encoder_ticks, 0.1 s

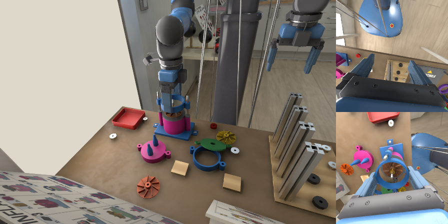R joints -11 -12 107 -1 -92 -79, 368 -167 131, 5 -1 -100, -100 0 -5, 84. L joints -19 -35 137 0 -102 19, 213 171 213, 0 0 -100, 0 100 0, 94. Torso joints 822. Base. Camera 830 22 462, -73 -33 -60, -36 93 -8
1928,1912,3265,2034,1000,1145,84,1836,1648,3606,2048,891,2260,94,822,0,0,2048

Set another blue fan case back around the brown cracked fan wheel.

1928,1912,3254,2034,1011,1145,79,1836,1647,3606,2048,891,2260,94,822,0,0,2048
